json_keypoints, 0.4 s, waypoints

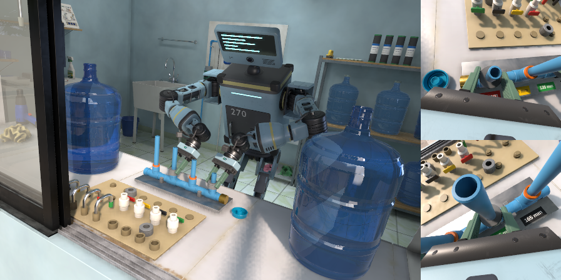R 608 -104 89, 63 -21 -75, -32 -95 0, 45. L 610 95 89, 63 -21 -75, -31 -95 1, 45. Base. Camera 1599 604 608, -84 -46 -29, -50 86 10
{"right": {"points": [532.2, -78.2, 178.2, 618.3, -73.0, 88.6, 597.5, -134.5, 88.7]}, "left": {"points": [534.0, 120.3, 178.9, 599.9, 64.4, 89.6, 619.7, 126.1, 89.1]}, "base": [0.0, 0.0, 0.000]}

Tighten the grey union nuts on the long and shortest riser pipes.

{"right": {"points": [534.1, -75.9, 178.6, 623.8, -67.4, 89.8, 594.8, -142.0, 89.5]}, "left": {"points": [534.5, 126.3, 178.9, 595.6, 60.6, 89.6, 623.1, 136.0, 89.1]}}
